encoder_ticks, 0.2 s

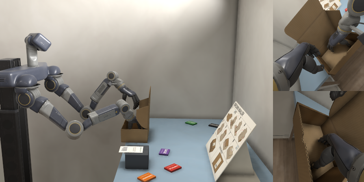R joints 2 57 -36 56 43 -69 -21, 635 14 865, 2 1 -100, 66 75 2, 94, tips 14 -9 123, 21 97 126, 3 103 124, -13 99 121, -28 100 105. L joints -7 54 7 88 9 -101 -16, 597 132 1009, 10 -4 -99, -92 37 -10, 41, tips 15 -19 124, 21 -75 125, 4 -74 126, -13 -75 122, -27 -77 109. Torso joints 531. Base. Camera 728 -1708 1486, -5 98 -20, 100 5 -1
2066,2698,1638,2683,2542,1264,1812,94,14,-9,123,21,97,126,3,103,124,-13,99,121,-28,100,105,1968,2657,2129,3051,2146,902,1861,41,15,-19,124,21,-75,125,4,-74,126,-13,-75,122,-27,-77,109,531,0,0,2048

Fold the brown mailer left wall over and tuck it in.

2065,2681,1633,2663,2541,1278,1799,90,15,-5,124,21,99,126,4,101,125,-12,100,121,-28,100,105,1970,2664,2129,3043,2149,896,1857,41,15,-19,124,21,-75,125,3,-75,125,-13,-75,122,-27,-77,109,529,0,0,2048
